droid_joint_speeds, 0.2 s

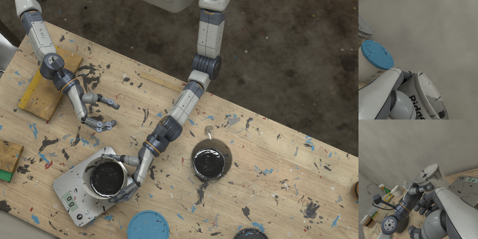R joints 70 37 -77 89 -50 21 -156, 504 69 169, -26 93 -24, 96 27 0, 31, tips 15 23 124, 21 70 125, 4 70 125, -13 71 122, -28 72 109. L joints 33 12 -6 79 45 -24 64, 670 136 157, 61 -80 2, -80 -61 3, 96, tips 12 16 121, 21 -106 124, 3 -104 125, -13 -104 122, -28 -105 101. Torso joints 558. Camera 664 357 1269, -20 -10 -97, -42 91 -1

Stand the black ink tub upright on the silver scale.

[0.01, 0.00, -0.01, 0.01, 0.00, 0.00, 0.01, 0.67, 0.000, 0.000, 0.000, 0.000, 0.000, 0.000, 0.000, 0.000, 0.000, 0.000, 0.000, 0.000, 0.000, 0.000, 0.000, 0.19, 0.07, -0.61, -0.54, 0.41, 0.57, -0.13, 0.05, 0.000, 0.000, 0.000, 0.000, 0.000, 0.000, 0.000, 0.000, 0.000, 0.000, 0.000, 0.000, 0.000, 0.000, 0.000, -0.003]
